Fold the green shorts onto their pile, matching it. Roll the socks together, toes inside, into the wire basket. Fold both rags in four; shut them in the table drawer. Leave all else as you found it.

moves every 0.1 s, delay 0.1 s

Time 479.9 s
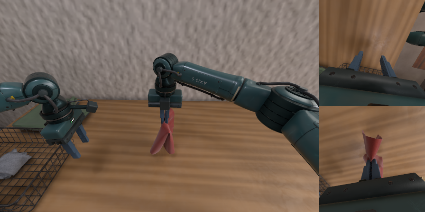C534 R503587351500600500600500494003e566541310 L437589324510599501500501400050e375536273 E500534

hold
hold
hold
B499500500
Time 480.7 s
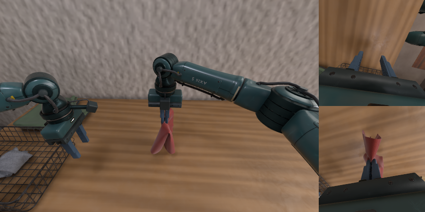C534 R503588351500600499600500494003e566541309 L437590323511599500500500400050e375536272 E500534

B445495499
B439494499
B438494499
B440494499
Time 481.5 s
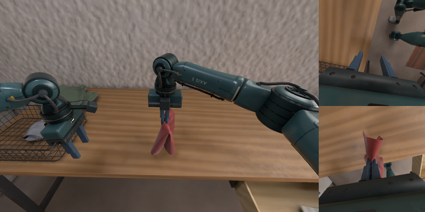C534 R503587351500600500600500494003e566541310 L437589324510599501500501400050e375536274 E500534

B493497500
B491492500
B483484501
B473476501
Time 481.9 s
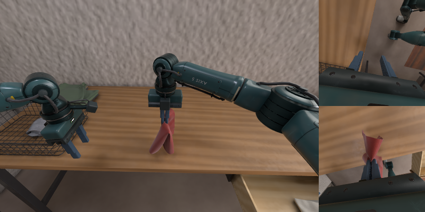C534 R503588351500600500600500494003e566541309 L437590323511599500500500400050e375536272 E500534

L501499499500500501500 B466471501
B462468500
B462467501
B464469501
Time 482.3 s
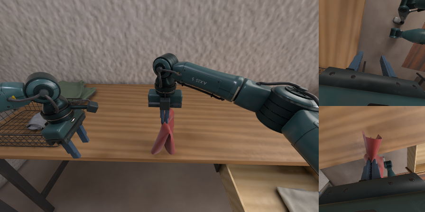C534 R503587351500600500600500494003e566541310 L437589324510600500499500400050e375536273 E500534

L500500500 B469474501
B476480500
B485487500
hold
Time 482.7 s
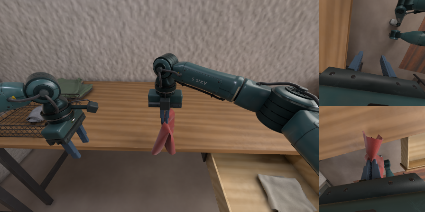C534 R503587351500600500600500494003e566541310 L437589324510600500500501400050e375536274 E500534

hold
hold
hold
hold
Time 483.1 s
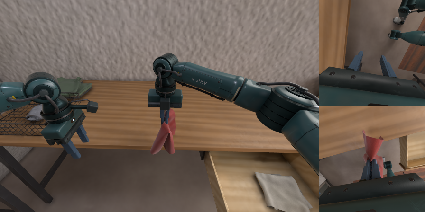C534 R503588351500600500600500494003e566541310 L437589324510600500500500400050e375536273 E500534

hold
hold
hold
hold
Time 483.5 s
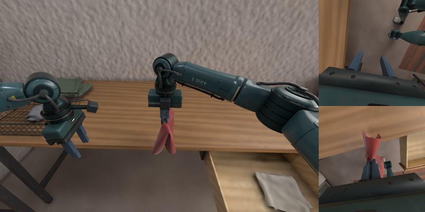C534 R503587351500600500600500494003e566541310 L437589324510600500500500400050e375536273 E500534

hold
E491503
E467510
E435519
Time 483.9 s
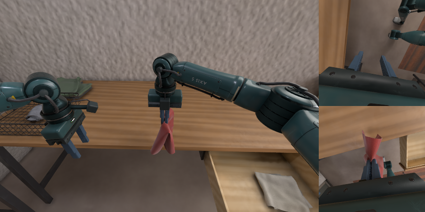C534 R502587351500600500600500495003e565541310 L436589323510600500500500400050e375536273 E500535

E409527
E402530
E417525
E448516
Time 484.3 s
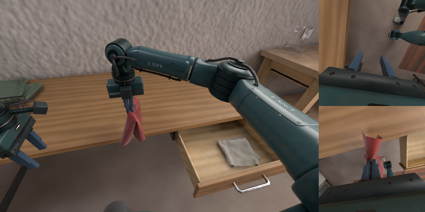C540 R464585347500600500597500526003e537539328 L410587301509600503531500405050e367534233 E482540

hold
hold
hold
hold
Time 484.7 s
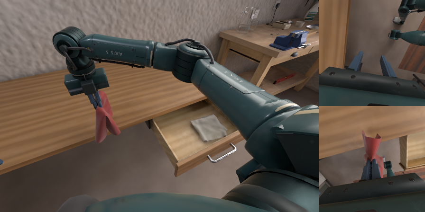C543 R444584340500600500591500542003e518538334 L399586284508600505547500412050e368533211 E472543

hold
hold
hold
hold
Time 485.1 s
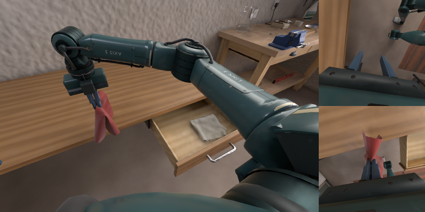C543 R444584340500600500590500543003e518538334 L399586284508600505548500412050e368533210 E471543

hold
hold
hold
R508500500
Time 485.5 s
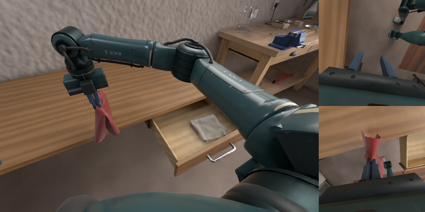C543 R444584340500600500590500543003e518538334 L399586284508600505548500412050e368533210 E471543

R518500500
R529500501
R535501501500499500500
R539501502
